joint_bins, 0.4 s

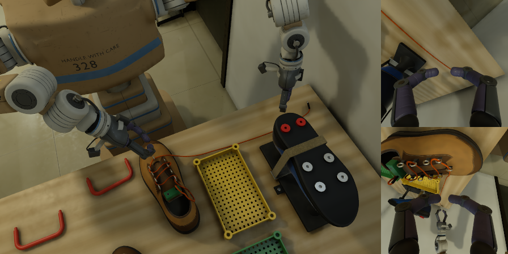R joints 124 13 -94 87 -56 20 -9, 469 29 147, 20 55 -81, -97 -3 -26, 13, tips 0 -15 130, 0 15 131. L joints 135 55 -122 86 -77 14 72, 487 454 65, 28 -2 -96, -65 73 -21, 21, tips 0 19 130, 0 -18 130. Torso joints 300. Base. Camera 802 29 794, -45 15 -88, 42 91 -5

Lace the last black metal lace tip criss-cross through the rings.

128 128 128 128 128 128 128 26 128 128 128 128 128 128 99 97 127 57 124 148 210 43 128 128 128 128 128 128 128 128 128 128
